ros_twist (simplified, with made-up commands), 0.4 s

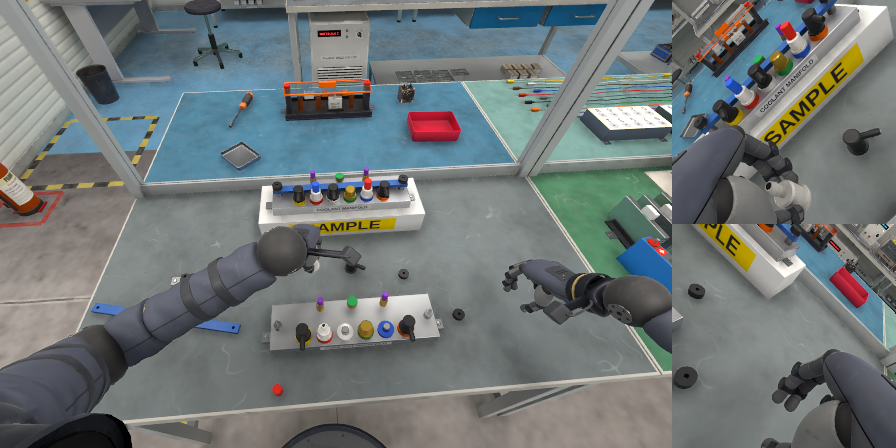R 467 -333 88, 1 1 -100, 93 38 2, 33, tips 15 23 125, 24 70 125, 6 71 125, -10 40 66, -21 39 60. L 473 112 119, 0 0 -100, -100 -3 0, 16, tips 16 -31 124, 24 -63 125, 6 -62 125, -10 -42 56, -22 -42 51. Base. Camera 125 10 694, 62 8 -78, 14 -99 0

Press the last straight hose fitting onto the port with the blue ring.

right_twist: {linear: {x: 0.073, y: -0.211, z: -0.027}, angular: {x: 0.00, y: -0.03, z: -0.70}}
right_gripper: {position: 0.033}
right_thumb: {thumb_x: 0.000, thumb_y: 0.000, thumb_z: 0.000}
right_index: {index_x: 0.000, index_y: 0.000, index_z: 0.000}
right_middle: {middle_x: 0.000, middle_y: 0.000, middle_z: 0.000}
right_ring: {ring_x: 0.000, ring_y: 0.000, ring_z: 0.000}
right_little: {little_x: 0.000, little_y: 0.000, little_z: 0.000}
left_twist: {linear: {x: -0.109, y: -0.207, z: -0.032}, angular: {x: 0.01, y: 0.02, z: -0.40}}
left_gripper: {position: 0.001}
left_thumb: {thumb_x: 0.000, thumb_y: 0.000, thumb_z: 0.000}
left_index: {index_x: 0.000, index_y: 0.000, index_z: 0.000}
left_middle: {middle_x: 0.000, middle_y: 0.000, middle_z: 0.000}
left_ring: {ring_x: 0.001, ring_y: -0.005, ring_z: -0.003}
left_little: {little_x: 0.000, little_y: 0.000, little_z: 0.000}
cmd_vel: {linear: {x: 0.000, y: 0.000}, angular: {z: 0.000}}
